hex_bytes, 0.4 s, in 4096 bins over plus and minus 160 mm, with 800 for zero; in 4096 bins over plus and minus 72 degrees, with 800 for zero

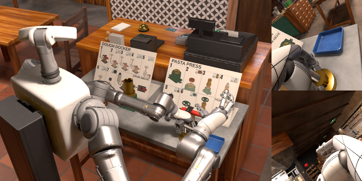R 243 727 982, 9 -2 100, 90 -43 -9, 104, tips 9 -10 133, 25 112 135, 7 113 135, -11 113 131. L 183 1136 1261, 0 100 0, -99 0 -12, 32, tips 15 -27 133, 26 -76 135, 7 -75 134, -11 -44 68. Base. Camera 1174, -4 56 83, 100 6 0

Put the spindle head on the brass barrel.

8008008008008008000008008008008008008008008008008008008007B38396147FC8017C7D648037E27FB7F383B7EF7F58288008007F37D0800800800
